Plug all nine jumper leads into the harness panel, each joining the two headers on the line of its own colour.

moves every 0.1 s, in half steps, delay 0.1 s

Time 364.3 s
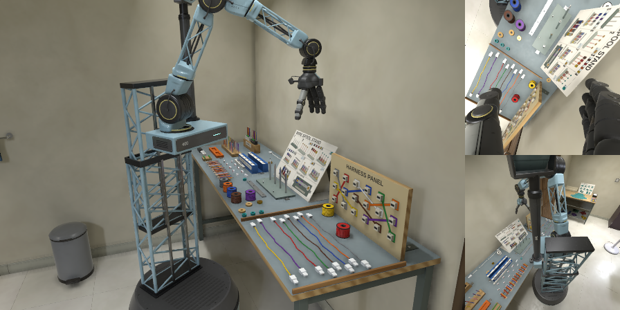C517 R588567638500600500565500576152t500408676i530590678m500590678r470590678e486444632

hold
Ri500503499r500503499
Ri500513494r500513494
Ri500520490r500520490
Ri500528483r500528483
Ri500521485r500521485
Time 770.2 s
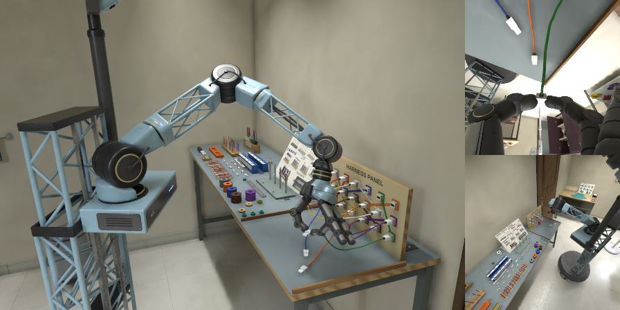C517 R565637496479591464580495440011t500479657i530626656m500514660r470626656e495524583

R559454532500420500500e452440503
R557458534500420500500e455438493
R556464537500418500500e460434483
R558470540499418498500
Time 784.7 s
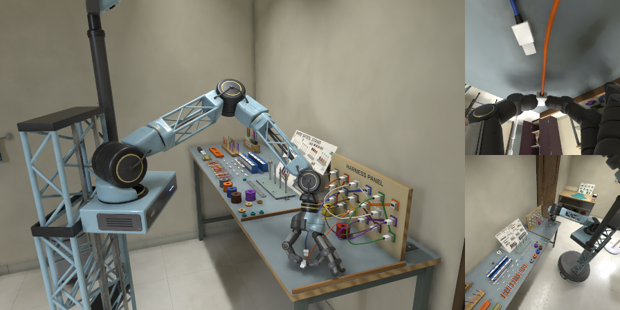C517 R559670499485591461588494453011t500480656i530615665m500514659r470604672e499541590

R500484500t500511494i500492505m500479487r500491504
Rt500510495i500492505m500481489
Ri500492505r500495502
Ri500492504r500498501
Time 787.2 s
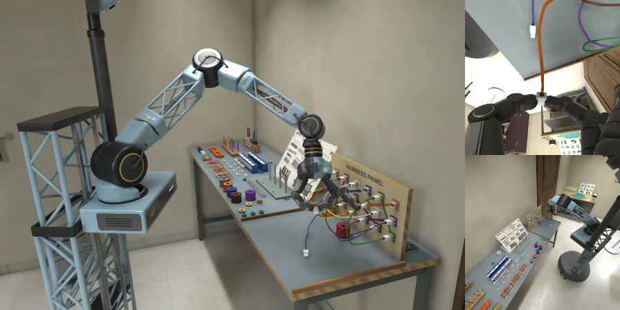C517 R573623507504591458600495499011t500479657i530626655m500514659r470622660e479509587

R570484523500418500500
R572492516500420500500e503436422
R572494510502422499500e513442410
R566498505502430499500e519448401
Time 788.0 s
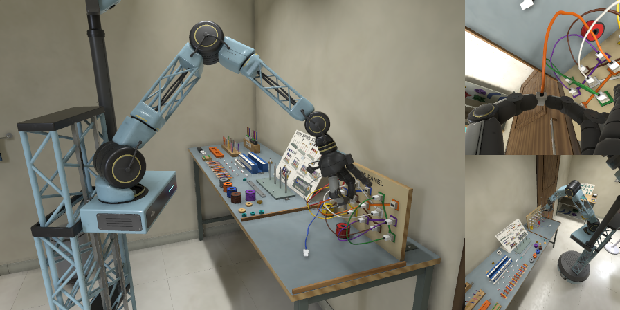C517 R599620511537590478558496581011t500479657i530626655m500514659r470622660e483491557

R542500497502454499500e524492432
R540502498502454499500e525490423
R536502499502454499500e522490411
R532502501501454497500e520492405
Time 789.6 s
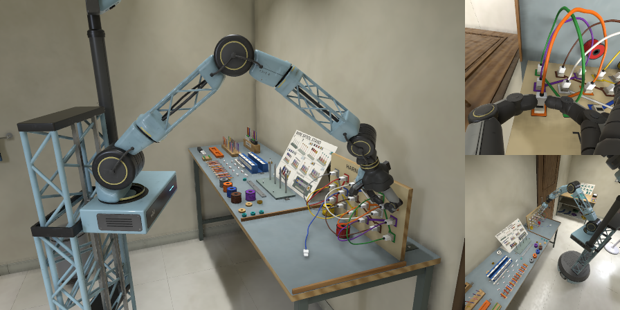C517 R629628517540589519463497593012t500479657i530626655m500514659r470622660e506501511

hold
R500500500
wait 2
R503500503
R508500505501500502500
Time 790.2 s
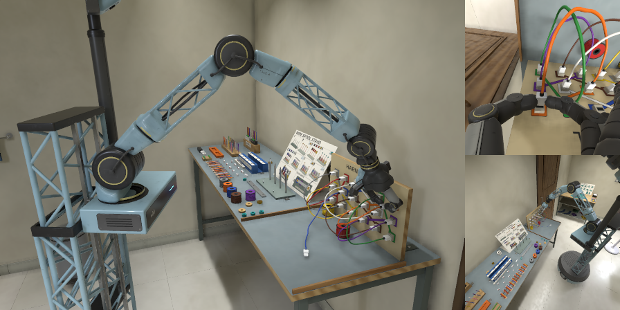C517 R630628517541589519463497593012t500479657i530626655m500514659r470622660e506502511

R511502507
R512502504
R510504503
R510504503
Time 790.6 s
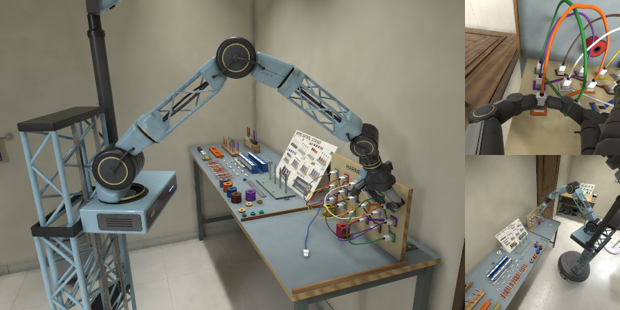C517 R632629518540590520463496593012t500479657i530626655m500514659r470622660e508504512

R510502503
R510500503
R512500504
R513502506
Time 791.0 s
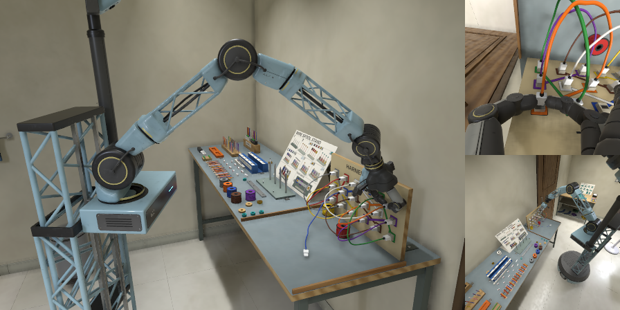C517 R633629519540590520463496593012t500479657i530626655m500514659r470622660e509505512

R515502507
R518502508e509512514
Rr500508492
hold
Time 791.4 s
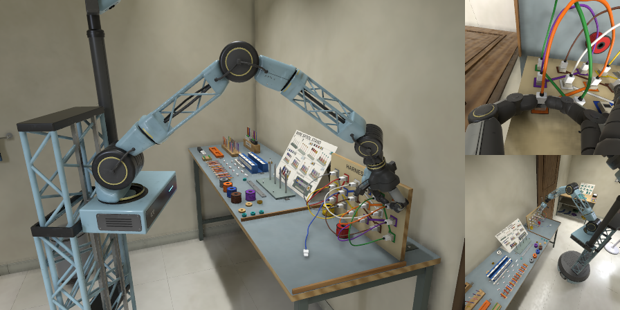C517 R635629519540590520462496592012t500479657i530626655m500514659r470623659e510506513

R511502507r500508492
hold
R510502505t500508496m500485492r500502498
R507502502t500503499m500495498r500500501
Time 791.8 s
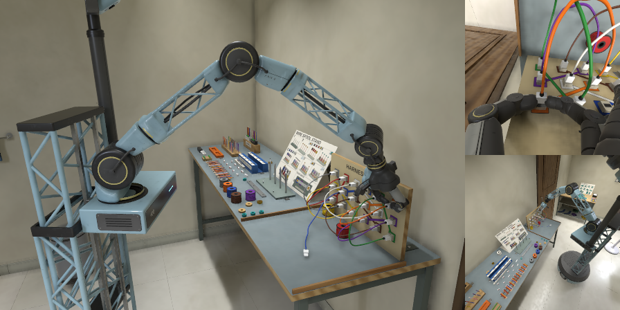C517 R635629519540589520462496593012t500479656i530626655m500514659r470628654e510506513

R506500498t500499500m500499500r500498502
R504500499m500501500
R499502498t500499500
R488506496500504500500t500499500
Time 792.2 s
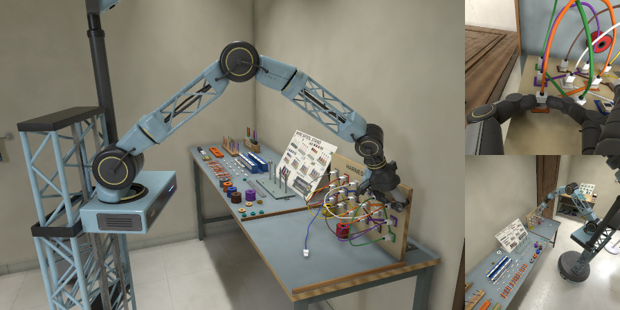C517 R635629519540589520462497592015t500478657i530626655m500516660r470628654e510506513

R476510494500506500500t500497500m500502500
R469508492500506500500t500496500m500502499
R470506494
R482502496500502500500t500499500m500503500
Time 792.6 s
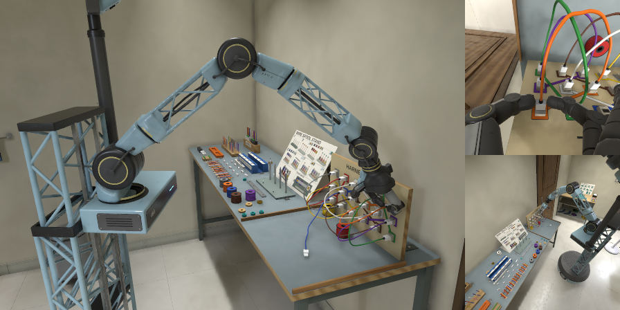C517 R630631517541589518465497594020t500475657i530626655m500518659r470626655e507503512

Rt500501501i500499501m500503501r500499501
Rt500502501
Rr500499501
Rt500503500i500499501m500499500r500499501
Rt500505500m500495500
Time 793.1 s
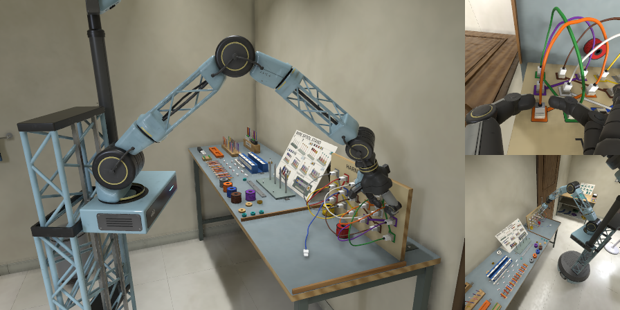C517 R629631517541589518466497594021t500476657i530625656m500521660r470625656e507502512

R497500499
Rt500504500m500495500
R500500500t500503500m500495500
R503500501t500503500m500495500
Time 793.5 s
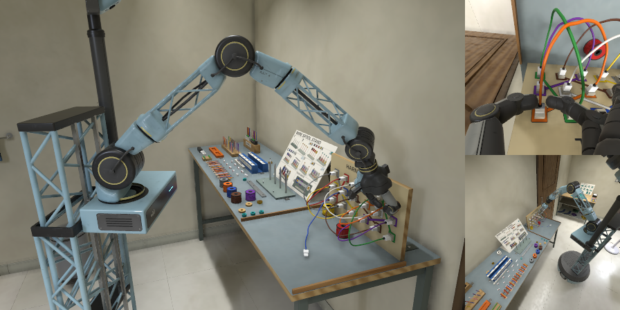C517 R629631517541589518466497594010t500481657i530625657m500515660r470625657e507502512

R503500501t500503500m500495500
R504500500t500504500m500495500
R505500502t500504500m500495500
R510500503t500504500m500495500
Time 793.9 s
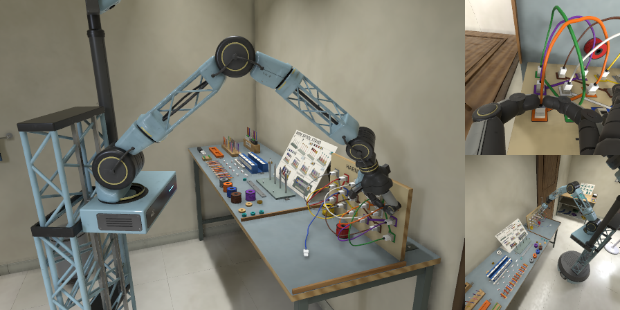C517 R630631517541589518466497594003t500484658i530625657m500510660r470625657e507502512

R515500505t500504498i500499501m500492496r500499501
R518500508t500514491i500496504m500477484r500496503
R523498511t500523484i500493506m500466471r500493506
R526496512t500524483i500492506m500463468r500492506
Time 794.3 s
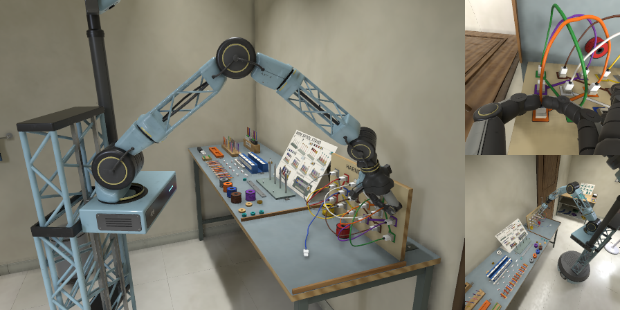C517 R631631517541589518466496594000t500486656i530621660m500508658r470621660e508504512

R526496512i500492506m500464470r500492506
R526494514500500500500t500522486i500492506m500464472r500492506
R528494513i500492505r500492505
R528494513i500492505r500492505
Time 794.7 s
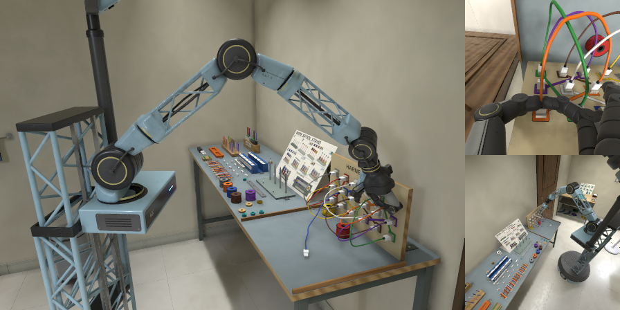C517 R631631518541589518467496594000t500487655i530611667m500508657r470611667e509504513

Ri500492505r500492505
Ri500492505r500492505
Ri500492505r500492505
R526494512t500521486i500493503m500465472r500494503
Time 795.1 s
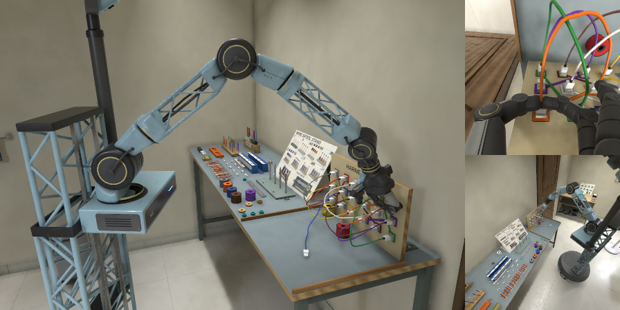C517 R631631518541589518467496594000t500487655i530601673m500508657r470602673e509504513

R517496506t500514492i500503498m500475482r500503498
R507498502t500500499i500516490m500496496r500516490
R503498501t500489503i500517490m500513502r500515491
R497494499t500488504i500519486m500516503r500516489
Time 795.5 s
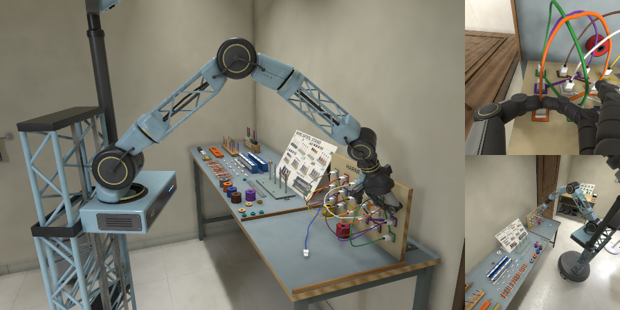C517 R631631518542589518467496594000t500486655i530609669m500509658r470610669e508504512

R490480497t500488504m500516503r500511491
R479464495499502503500t500493501i500509493m500507501r500509492e478474517
R463448497499522503500t500498500m500501500
R449446502501542502500
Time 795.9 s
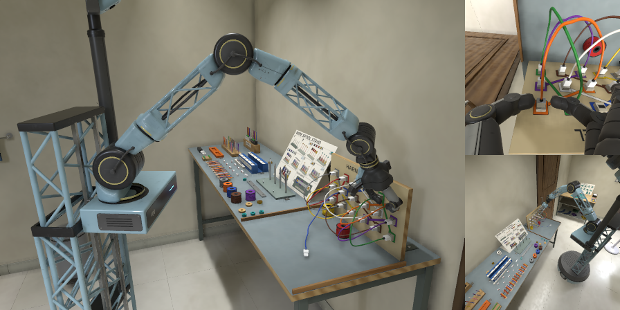C517 R628626517541590517468496595027t500474658i530625657m500524660r470623658e506501513

R445462508501552502500t500501500e445450565
R448486504501554502500e457466563
R453502505499552503500e466480570
R452502507499552503500e469488578
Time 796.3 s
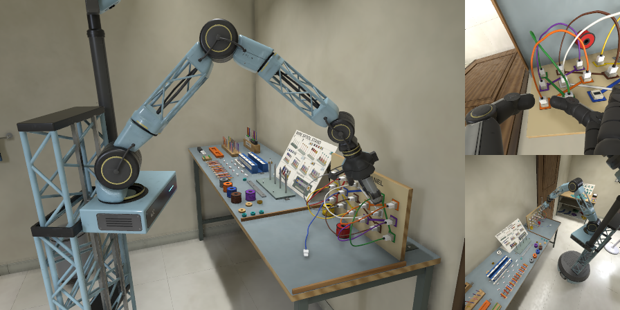C517 R616620517544590500509495599025t500475658i530625657m500523660r470624657e493490529

R450500508499554503500e469494582
R451502505501554502500e471498583
R452504507501554502500e473504583
R450502508499556503500e473506578
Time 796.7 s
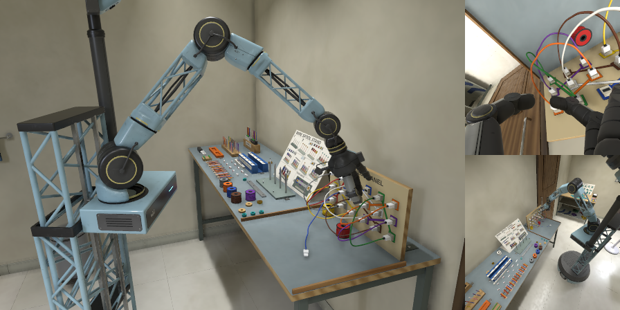C517 R606621518540591485547494588025t500475658i530625657m500523660r470625657e487489544

R449502506499558503500e476510573
R449502506500558500500e477516577
R445504506500562500500
R439504508501568502500
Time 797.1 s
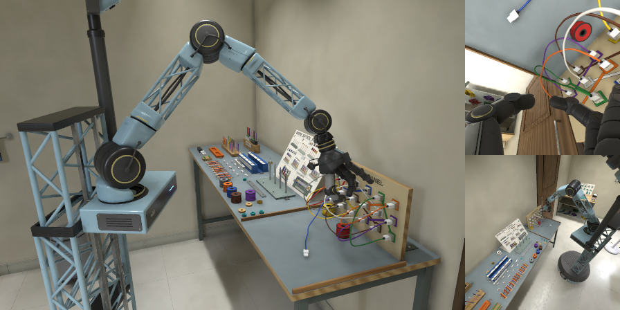C517 R596621519532591473575493565025t500475658i530625657m500523660r470625657e483490555

R435502509501572502500
R426504506501582502500
R417506507501590502500
R414514510501594502500e494550570
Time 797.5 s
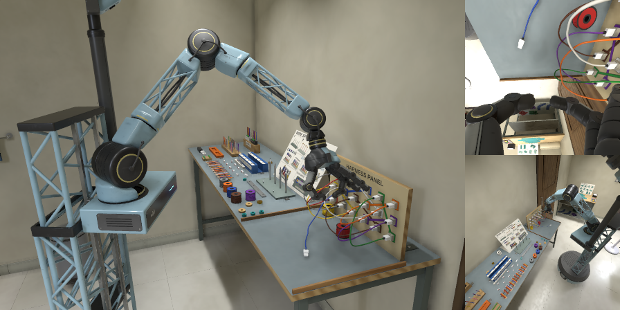C517 R579621521509592461600493507025t500475658i530625657m500523660r470625657e478498576

R418528509500592500500e505554560
R436564507500576500500e523562545
R457600505501554502500e542570532
R482626503501532502500e555578522
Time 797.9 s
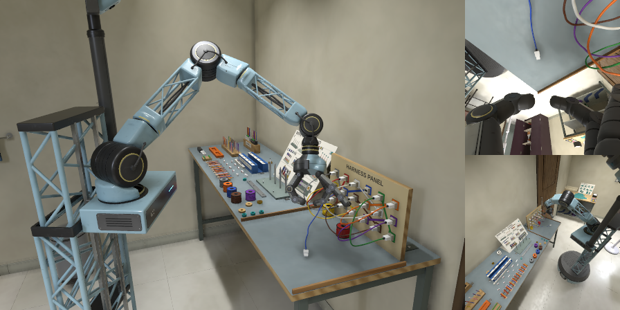C517 R565634522488592462588492454025t500475658i530625657m500523660r470625657e481510586

R500630504503514501500e557578515
R510622505
R515606505502500499500
R512578504
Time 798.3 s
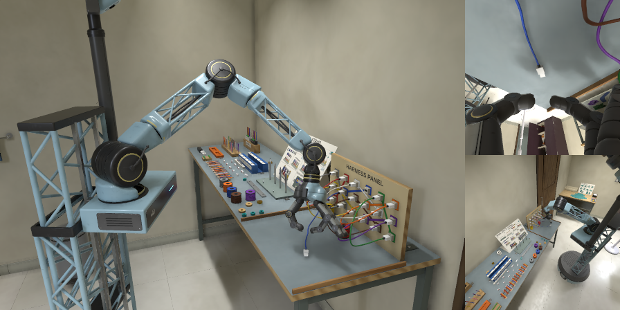C517 R566659523485592463585494448025t500475658i530625657m500523660r470625657e493527588

R508550504
R503524501
hold
hold
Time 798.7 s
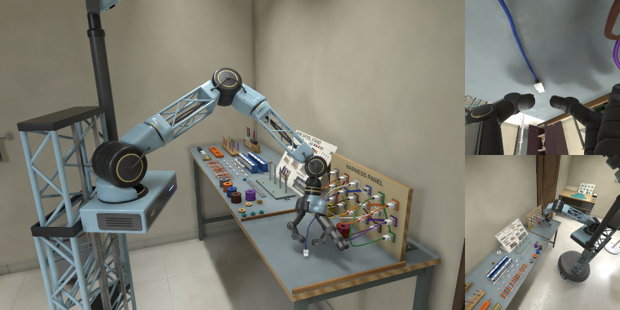C517 R567666524485592464585493448025t500475658i530625657m500523660r470625657e496531588

R500498500
hold
hold
R494514500
R489528500
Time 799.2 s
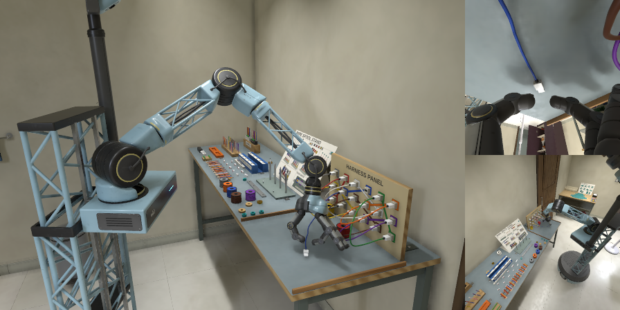C517 R567666524486592464585493448025t500475658i530625657m500523660r470625657e496531588

R489542500
R492544496e509530507
R494538496
R497526497
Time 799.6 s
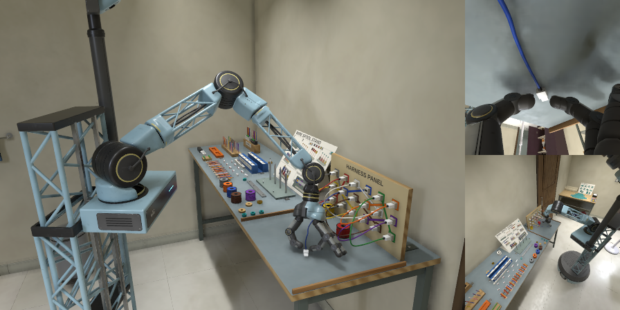C517 R565675524485592464585493448025t500475658i530625657m500523660r470625657e498537589

hold
R501510497
hold
Rt500499502
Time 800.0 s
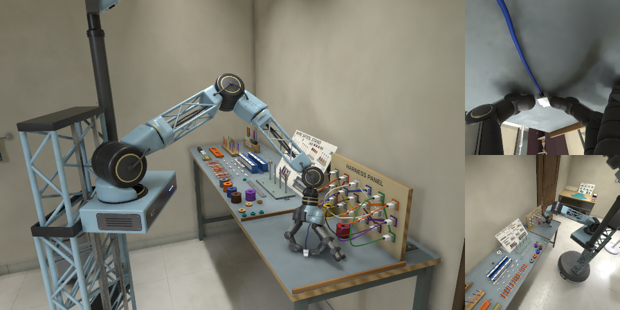C517 R565676524485592464585494448024t500476656i530625657m500523660r470625657e498537589

Rm500498500
R503510497t500503502m500495500
R504512499
Rm500495500
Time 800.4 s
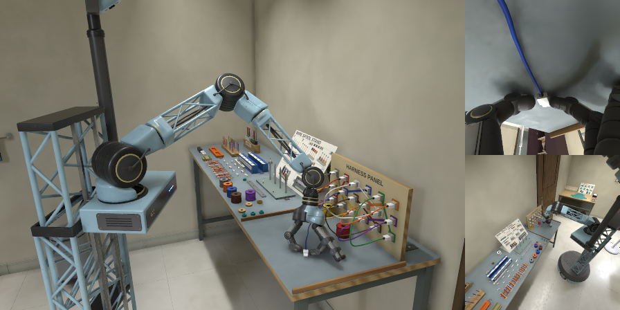C517 R565676524485592465586494448021t500476656i530625657m500520660r470625657e498537588

Rm500495500
Rt500498502m500499500
Rt500507498i500498502m500486492r500497503
Rt500516492i500494505m500472481r500494505
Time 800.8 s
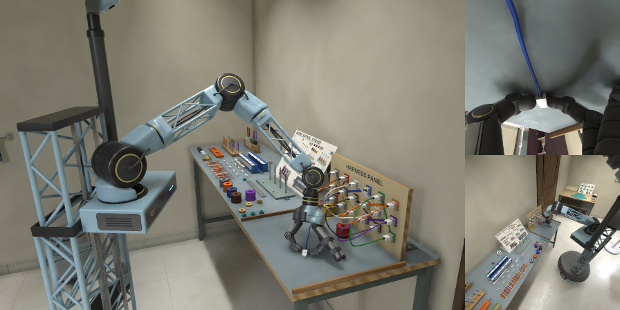C517 R565676524485592465586494449017t500477656i530625657m500517660r470625657e498537588

R503510497t500523487i500491508m500465471r500493506
R501506497m500467474r500492506
R501502497t500524487m500465473r500492506
R499490498i500491507r500492506
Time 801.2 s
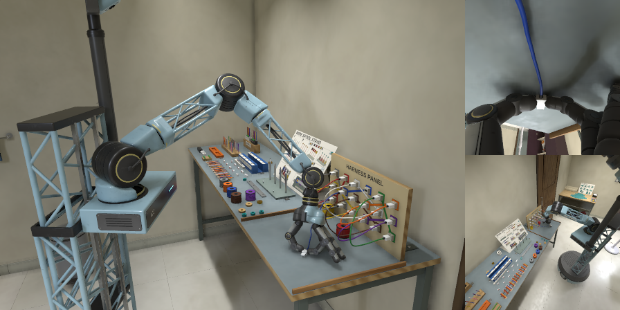C517 R565677524486592464585493449012t500479655i530622659m500514659r470616664e498537589

R499476498i500491507m500464472r500492505
R499462498i500492506m500463470r500492505
R502456499t500520488i500492505m500466474r500492505
R500460500t500517491i500492505m500470479r500492505
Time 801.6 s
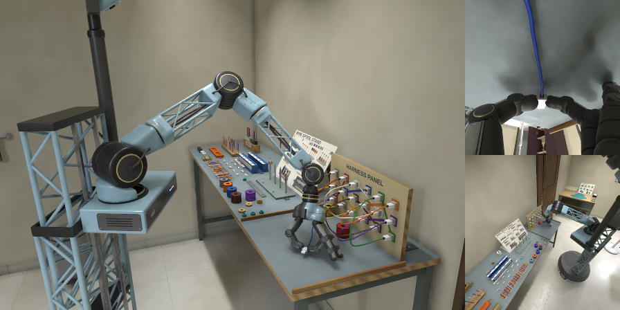C517 R565671523486592464585493448011t500480656i530613667m500515660r470607670e496532588

R500468500t500514493i500492505m500474483r500492504
R500482500t500511495i500492505m500479487r500491504
Rt500509496i500492505m500481489r500493503
Ri500494503r500494503
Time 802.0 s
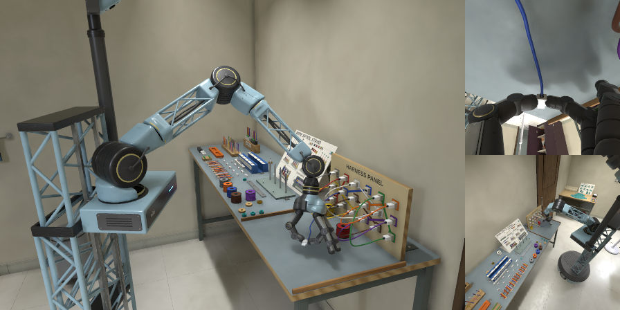C517 R565665523486592464585493448011t500480656i530604672m500515660r470598675e494529588

Rt500510495i500497501r500497501
Ri500509494r500508496
Ri500522485r500523487
Ri500523484r500524486
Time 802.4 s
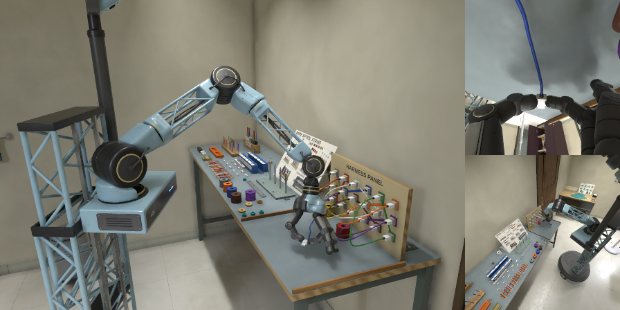C517 R565665523486592464585493448012t500480656i530603672m500514660r470597675e494529588

Ri500518486r500522484
Ri500510492r500515488
hold
hold
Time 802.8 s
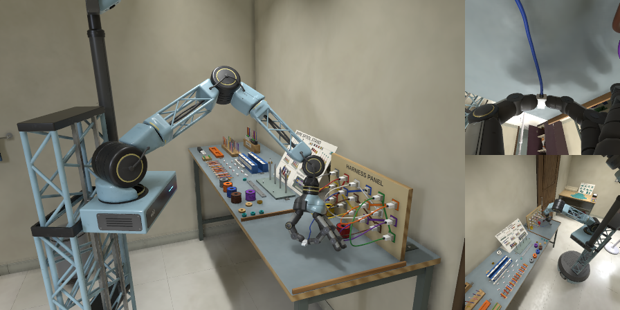C517 R565666523486592464585493448012t500480656i530625656m500514660r470624657e494529588

hold
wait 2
R500480500
R498458501
R497426499e471460502
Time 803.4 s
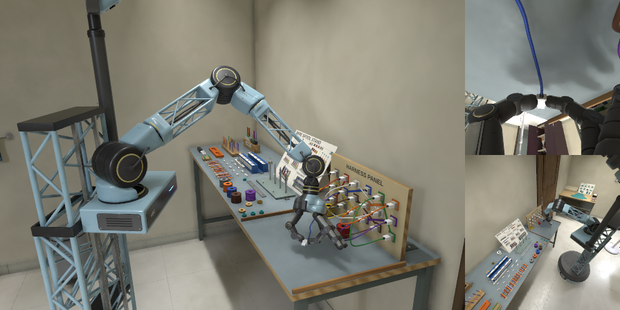C517 R565664523486592464585493448012t500480656i530626655m500514660r470627655e494528588

R497402499498500501500
R496384501497500503500
R497378503497498503500
R508380510499486503500
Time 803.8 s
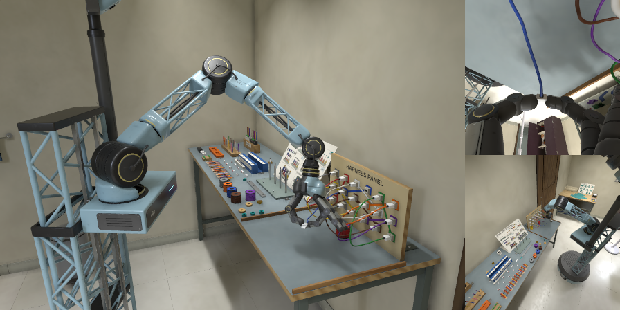C517 R564645524485592463585493449012t500480656i530626655m500514660r470627655e487518588

R520388518497470503500e452444492
R538420533497446503500e456456497
R550454543497428503500e466464494
R560480548496418501500e474468486
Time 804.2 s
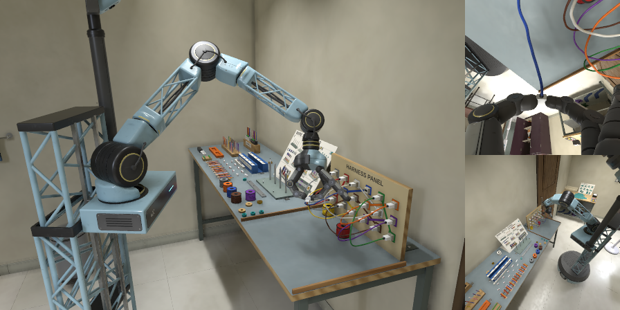C517 R568623527493591460595494468012t500480656i530626655m500514660r470627655e477505585

R562492545498414501500e483466477
R561498539498414501500
R561498533499414498500
R560498525501416497500
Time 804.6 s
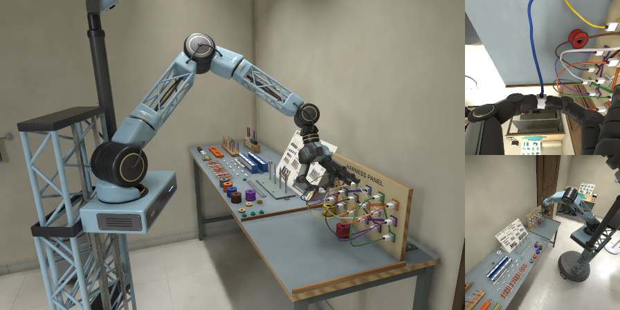C517 R583620537519591462593496536012t500480656i530626655m500514660r470627655e473496578

R558496517501420497500
R550496509502430499500
R543498507503438501500
R539498507503444501500e525480424
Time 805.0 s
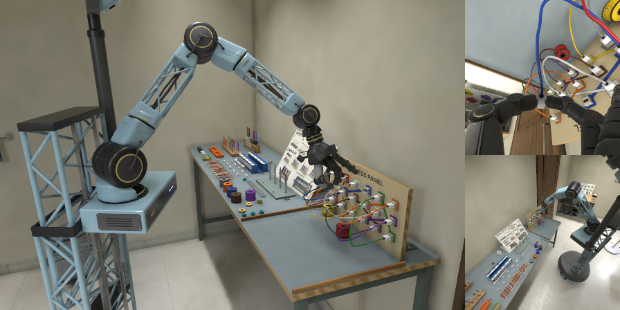C517 R594620541535591476565496576012t500480656i530626655m500514660r470627655e477490565

R534500505503446501500e523486436
R528502507503448501500e525490435
R525502504503448503500e526494433
R523502504502446506500e529498434
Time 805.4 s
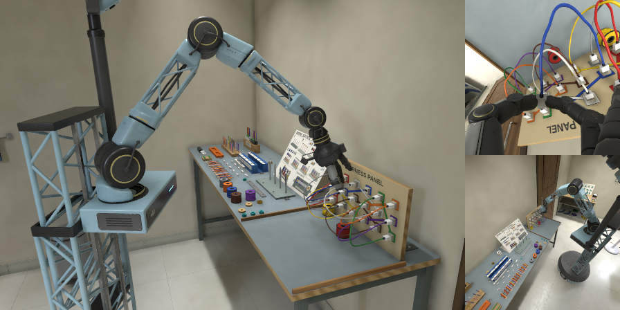C517 R602620543540591493525496597012t500480656i530626655m500514660r470627655e483486548

R521504509501446508500e533504432
R519506510501446508500e537508429
R525512510501448508500e544518428
R542526516501456508500e559538442
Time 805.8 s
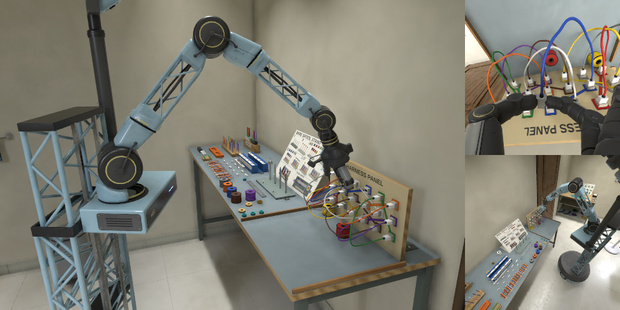C517 R606621546535594508486497599012t500480656i530626655m500514660r470627655e491488534

R554538520500468506500
R549534518500482504500
R532520512
R517508505
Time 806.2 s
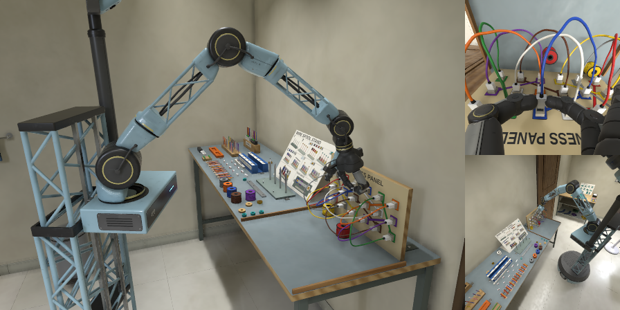C517 R616627550528595513466497594012t500480656i530626655m500514660r470627655e501498531

hold
R502500499501502497500
hold
R500500500
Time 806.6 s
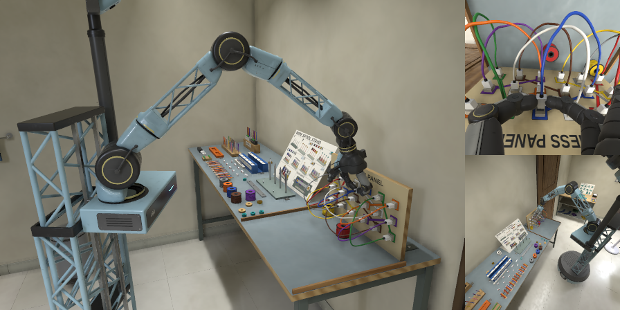C517 R617628550529595514467497594012t500480656i530626655m500514660r470627655e502498530

hold
hold
R506500500
R511500500
